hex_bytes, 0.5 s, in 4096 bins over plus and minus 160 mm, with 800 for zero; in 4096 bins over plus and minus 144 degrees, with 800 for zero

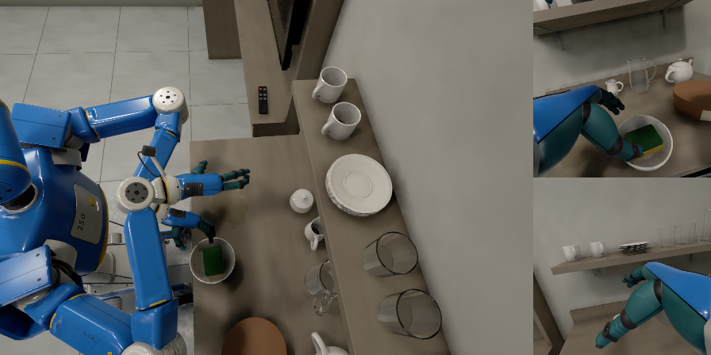R -46 657 340, 39 58 71, 92 -22 -33, 96, tips 15 -12 123, 21 106 124, 4 106 125. L -130 894 207, 26 84 -47, -95 14 -28, 73, tips 15 -3 124, 21 -90 125, 4 -91 126. Base. Camera 1067, 8 90 44, 100 -9 0

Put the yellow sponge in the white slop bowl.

8027FE8028008008000008008008008008008008008008007FC7FD7F38008008003F1800800800800800800800800800800800800
